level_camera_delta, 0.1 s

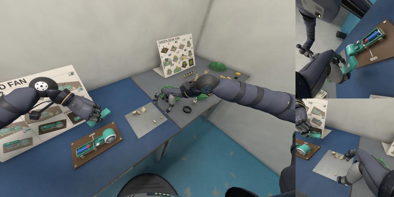R 65 381 313, -39 89 -25, -57 -2 82, 62, tips 15 8 124, 24 85 125, 6 85 125, -10 40 66, -21 39 59. L -240 405 272, 26 89 37, -80 -1 60, 16, tips 16 -25 124, 17 -68 125, 7 -45 63, -10 -42 56, -22 -42 51. Base. Camera 503, 0 72 70, 100 0 0

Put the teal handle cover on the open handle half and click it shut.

R500500500500500500499t500500500i500500500m500500500r500501499l500500500 L491504446499518500485t503473491i502526491m500500500r500500500l501500500 B500500500
